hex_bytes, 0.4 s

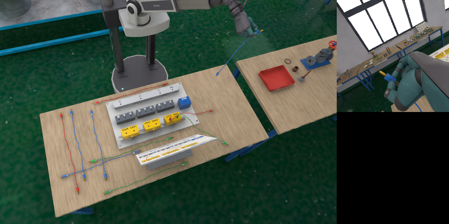R 526 803 849, 85 44 -28, -29 -3 -96, 0, tips 19 36 104, 20 58 104, 7 32 69, -8 29 64, -17 31 57. Base. Camera 2276, 8 90 43, 100 -9 0

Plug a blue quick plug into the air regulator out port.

83E57D95D8C77DB7B7FFF7F78008007FF80C80E800800800800800800800800800800800800
